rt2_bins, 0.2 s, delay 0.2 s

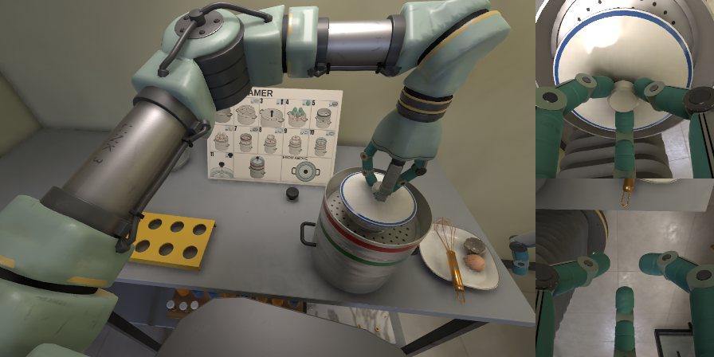R 350 -346 217, 0 0 -100, -36 -93 0, 30, tips 0 -23 146, 20 12 146, -20 12 146. L 446 -115 257, 0 0 -100, 28 -96 0, 22, tips 0 17 146, 17 -10 146, -17 -10 146. Base. Head 14 44. Camera 106 17 569, 69 17 -70, 24 -97 0

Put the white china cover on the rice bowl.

0 128 128 128 128 128 128 200 128 128 128 128 128 128 128 128 128 128 128 128 128 128 128 210 128 133 129 134 125 130 122 125 130 128 128 128 128 128
